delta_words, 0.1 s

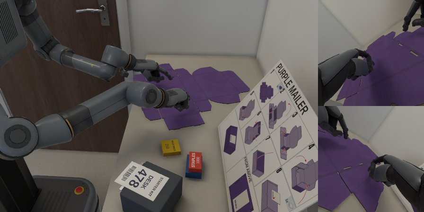R 57 585 768, 24 95 21, 73 -32 60, 0, tips 35 78 94, 30 110 121, 6 40 65, -13 38 59. L -25 587 962, 30 95 11, -89 32 -34, 0, tips 35 -77 95, 30 -110 121, 6 -40 65, -13 -38 60. Base. Camera 1394, -1 59 81, 100 2 0

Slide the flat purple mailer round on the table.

R left 4 down 23 tipaway 0t500500500i500500500m500500500r500500501 L right 1 down 22 near 2t501500501i500500500m500500500r500500500 B500500500
